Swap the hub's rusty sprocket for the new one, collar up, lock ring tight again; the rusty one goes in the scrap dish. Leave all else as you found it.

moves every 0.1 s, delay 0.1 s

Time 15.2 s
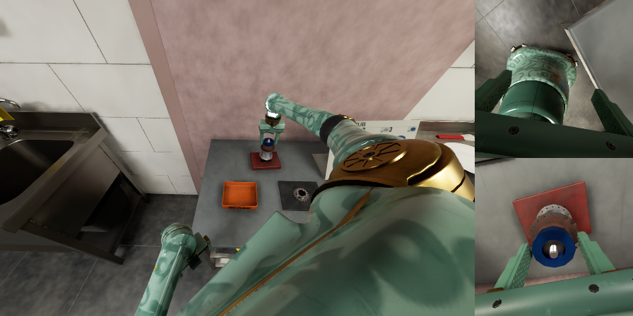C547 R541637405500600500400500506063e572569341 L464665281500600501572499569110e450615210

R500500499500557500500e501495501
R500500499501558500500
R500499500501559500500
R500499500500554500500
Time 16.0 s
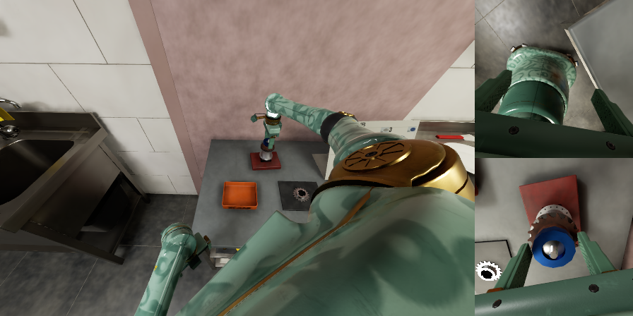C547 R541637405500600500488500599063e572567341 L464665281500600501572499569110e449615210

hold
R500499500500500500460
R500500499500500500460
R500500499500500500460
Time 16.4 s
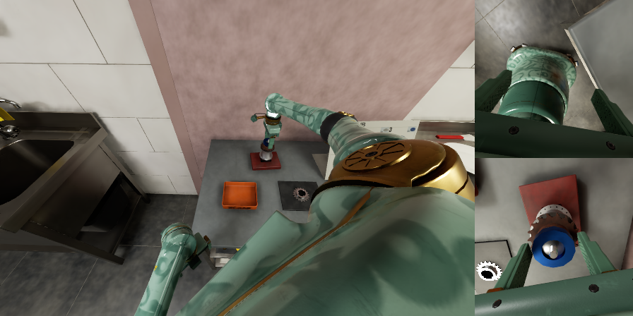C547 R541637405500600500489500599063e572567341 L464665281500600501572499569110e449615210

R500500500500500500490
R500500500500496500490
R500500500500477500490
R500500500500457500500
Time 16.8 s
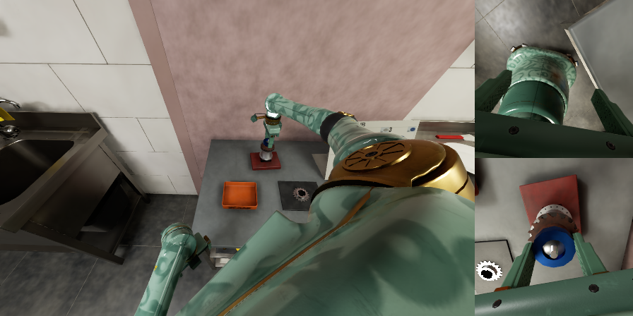C547 R541637405500600500486500599051e571567341 L464665281500600501572499569110e449615210

R500500500500447500500
R500500500500445500500
R500500500500445500500
R500500500500445500500
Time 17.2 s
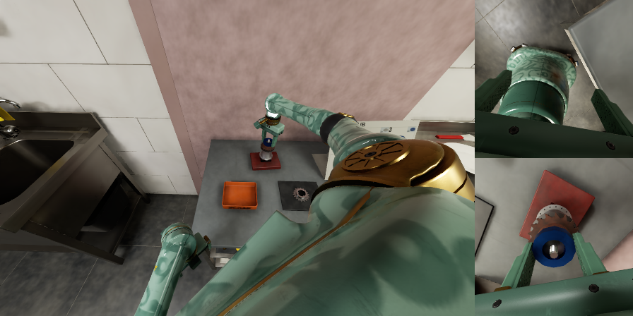C547 R541637405501600500424500565051e572568341 L464665281500600501572499569110e449615210

R500500500500446500500
R500500500500446500500
R500500500499446500500
R500500500499445500500
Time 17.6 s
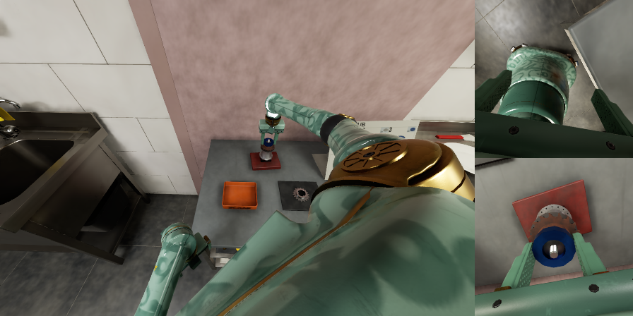C547 R541637405500600501401500489051e572569341 L464665281500600501572499569110e449615210

R500500500500445500500
R500500500500446500500
R500500500499446500500
R499500500499445500500
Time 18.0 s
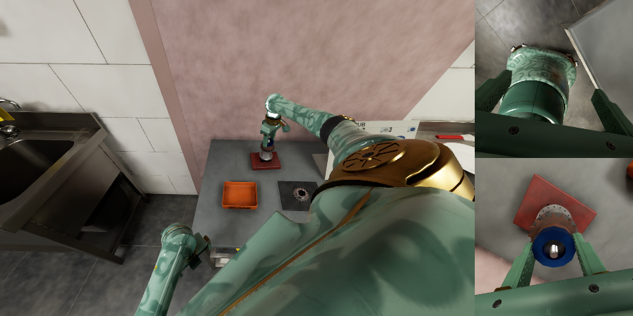C547 R541637405500600501440501420051e572569340 L464665281500600501572499569110e449615210

R499500499500445500500
R500500499500446500500
R500500499500446500500
R499500499500445500500
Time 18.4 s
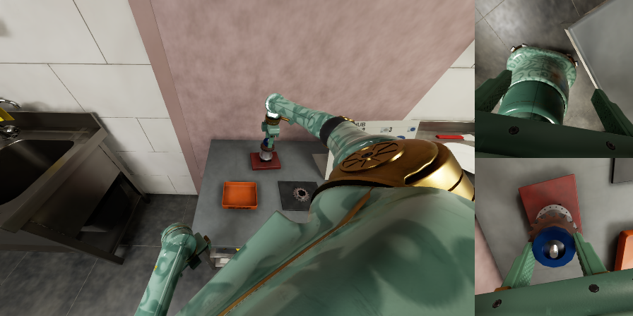C547 R541637405500600501508501400051e572570340 L464665281500600501572499569110e449615210

R499500499500445500500
R499500499500445500500
R500500499499445500500
R500500499499446500500
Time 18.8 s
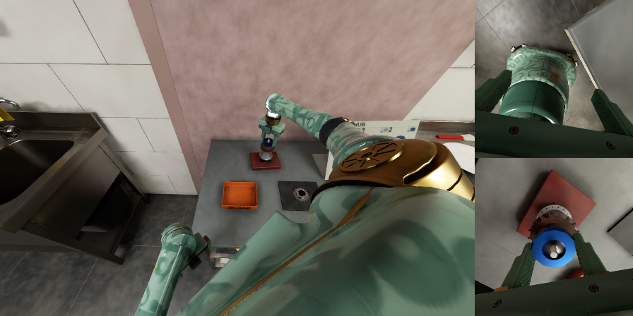C547 R541637405500600501584501446051e571571340 L463665281500600501572499569110e449615210

R500500499499445500500
R500500499499445500500
R500500499500445500500
R500500499500449500500
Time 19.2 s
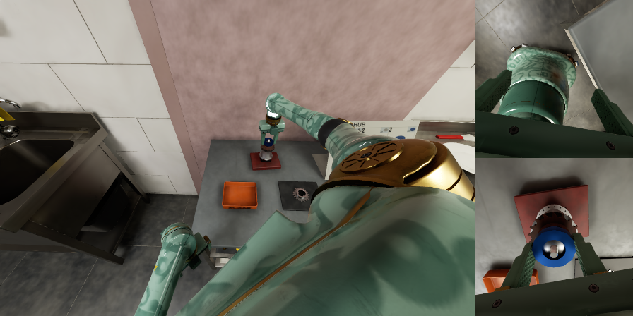C547 R541637405499600500599501515051e571571340 L464665281500600501572499569110e449615210

R500500499500468500500
hold
hold
hold
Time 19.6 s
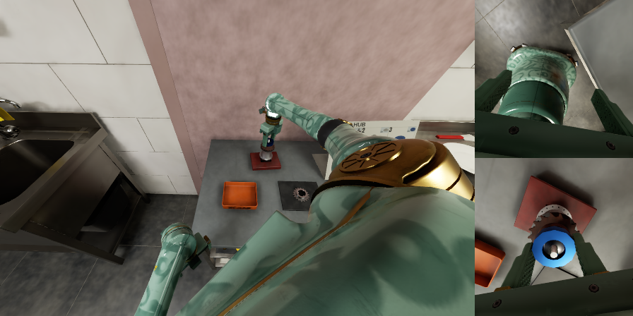C547 R541637405500600500573500568051e571572340 L464665281500600501572499569110e449615210

R500500499500500500512
hold
hold
hold
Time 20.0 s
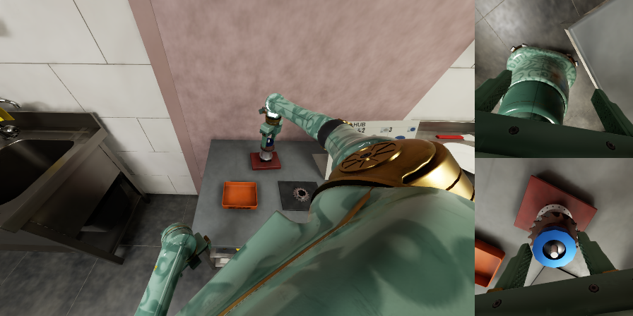C547 R541637405500600500573500568063e571572340 L464665281500600501572499569110e449615210

R500499500500513500500
R500499500500536500500
R501499500500553500500
R501499500500558499500
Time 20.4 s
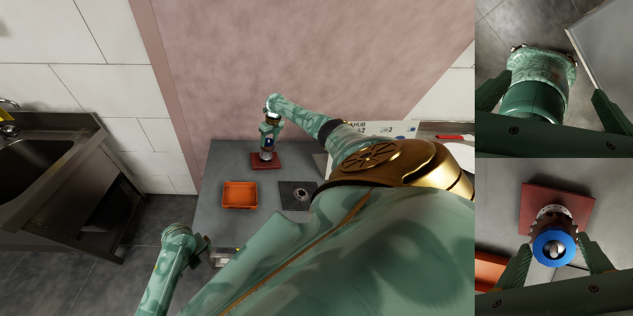C547 R541637405499600500592501538063e571572340 L464665281500600501572499569110e449615210

R500500500500558499500
R499500500500558500500
R500499499500558500500
R500499499500558500500
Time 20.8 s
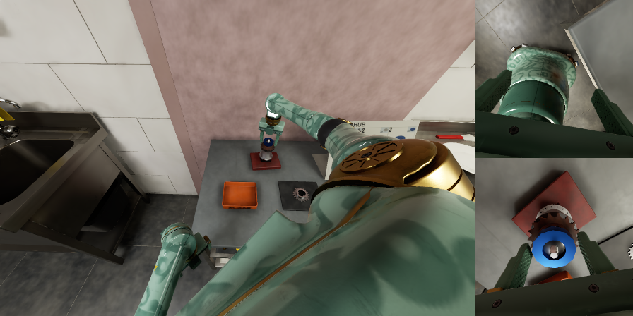C547 R541637405500600500589500454063e571571340 L464665281500600501572499569110e450615210

R500500499500558500500
R500500500500558500500
R500499500500558499500
R501499500500558499500
